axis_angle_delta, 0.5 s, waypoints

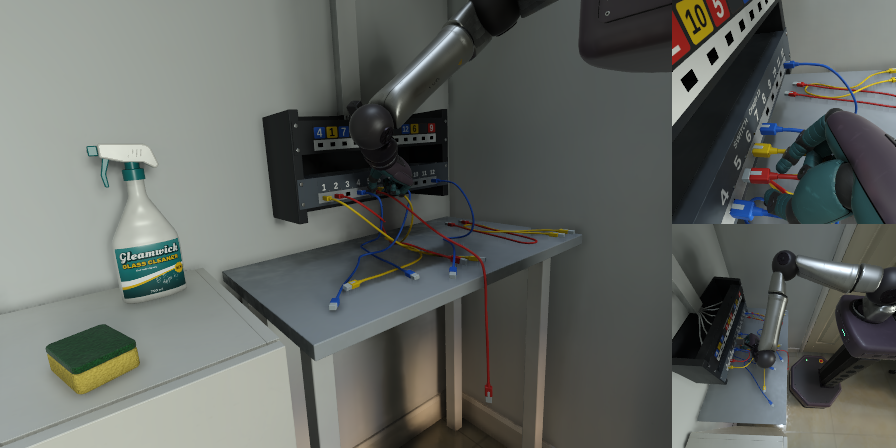R 593 49 931, 71 -9 -70, -12 -99 0, 8, tips 15 31 125, 15 63 125, 7 43 74, -10 40 66, -21 39 59. Base. Camera -43 588 1031, 82 -53 -20, -56 -83 -8

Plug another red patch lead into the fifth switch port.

position: 0.0 -0.1 0.0; rotation: -0.54 0.84 0.00 0.1; gripper: 0.0; thumb: 0.0 0.5 0.0; index: 0.1 -0.5 0.0; middle: 0.0 0.0 0.0; ring: 0.0 0.0 -0.1; little: 0.0 0.0 0.0
base: 0.0 0.0 0.0
